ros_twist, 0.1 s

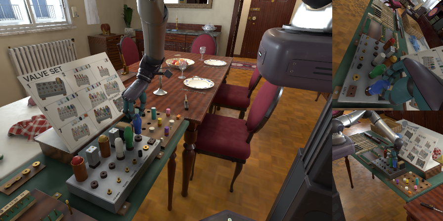R 532 7 183, 0 0 -100, 35 94 0, 17, tips 15 30 124, 24 62 125, 6 63 125, -10 43 56, -22 42 51. Base. Camera 183 541 558, 34 -81 -49, -92 -40 2

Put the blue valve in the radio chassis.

twist: {linear: {x: -0.002, y: 0.001, z: -0.004}, angular: {x: 0.00, y: 0.00, z: 0.00}}
gripper: {position: 0.002}
thumb: {thumb_x: 0.000, thumb_y: 0.000, thumb_z: 0.000}
index: {index_x: 0.000, index_y: 0.000, index_z: 0.000}
middle: {middle_x: 0.000, middle_y: 0.000, middle_z: 0.000}
ring: {ring_x: 0.000, ring_y: 0.000, ring_z: 0.000}
little: {little_x: 0.000, little_y: 0.000, little_z: 0.000}
cmd_vel: {linear: {x: 0.000, y: 0.000}, angular: {z: 0.00}}
